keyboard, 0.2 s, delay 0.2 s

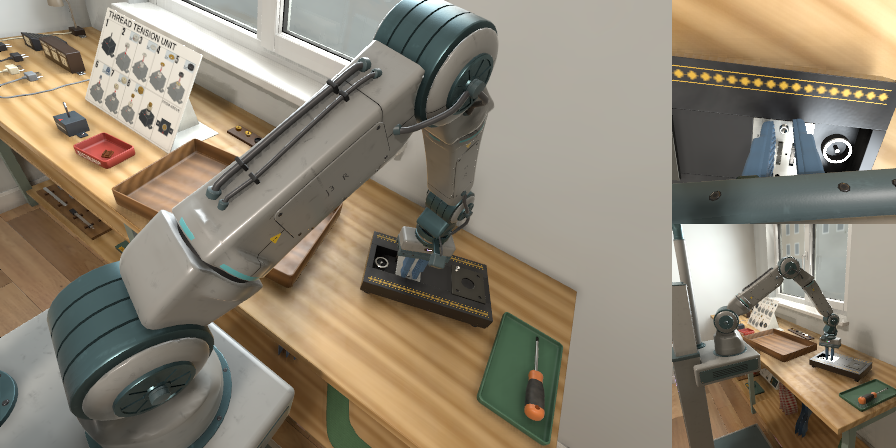R 286 597 490, 0 100 0, -100 0 3, 16. Base. Camera 662, 13 69 71, 98 -18 0

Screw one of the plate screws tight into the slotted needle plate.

> q23
